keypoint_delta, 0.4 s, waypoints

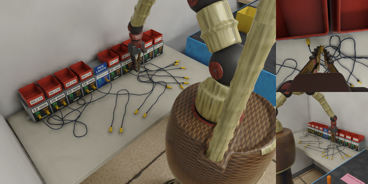R -21 821 1123, 1 100 1, 78 -1 62, 11. Base. Camera 883, -1 68 74, 100 2 0

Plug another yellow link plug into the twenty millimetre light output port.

R488509512507501506487501494 B500500500
